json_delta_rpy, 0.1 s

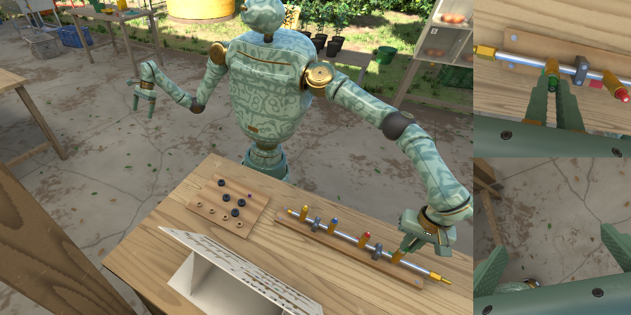R 409 -501 143, 48 0 -88, 0 -100 0, 110. L 393 701 130, 0 -1 -100, 11 -99 1, 11. Base. Camera 967 521 791, -59 -45 -67, -60 80 0

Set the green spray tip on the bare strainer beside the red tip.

{"left": {"position": {"x": -1.0, "y": 0.0, "z": -1.2}, "grip": 0.08}}
